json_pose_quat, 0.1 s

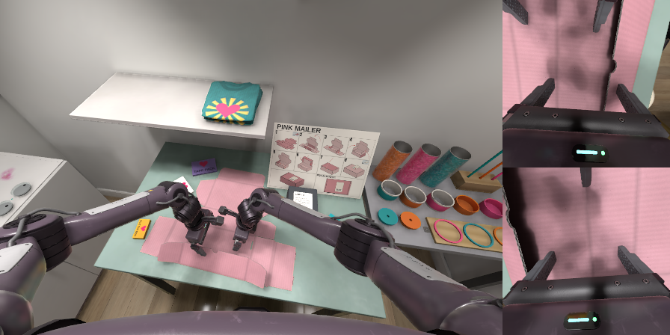R 442 55 16, 4 20 -98, 98 -21 0, 110. L 413 169 44, -5 -17 -99, -98 20 1, 110. Base. Camera 120 1 836, 63 2 -78, 2 -100 0
{"right": {"position": [0.442, 0.055, 0.016], "rotation": [0.065, -0.773, -0.626, -0.081], "gripper": 0.110}, "left": {"position": [0.413, 0.169, 0.044], "rotation": [0.071, 0.630, -0.771, 0.050], "gripper": 0.110}, "base": [0.000, 0.000, 0.000]}

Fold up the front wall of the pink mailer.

{"right": {"position": [0.437, 0.054, 0.002], "rotation": [0.065, -0.770, -0.630, -0.078]}, "left": {"position": [0.422, 0.169, 0.025], "rotation": [0.051, 0.629, -0.772, 0.075]}}
